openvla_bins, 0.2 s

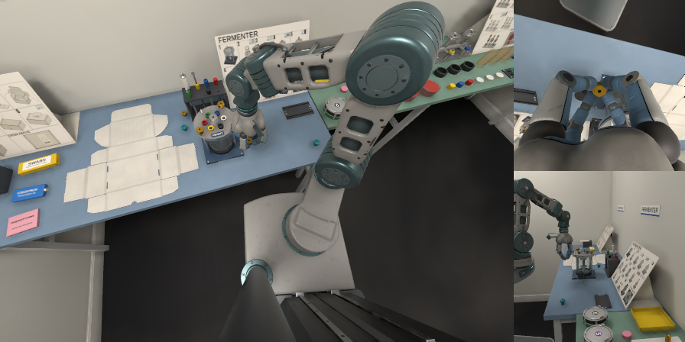R -28 -111 684, 0 40 91, -96 -27 11, 20, tips 0 -19 156, 19 0 157, 0 20 157, -20 0 157. Base. Camera 758, 0 -40 -92

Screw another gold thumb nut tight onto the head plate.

117 111 117 128 95 54 9 128 128 128 128 128 128 128 128 128 128 128 128 128 128 128
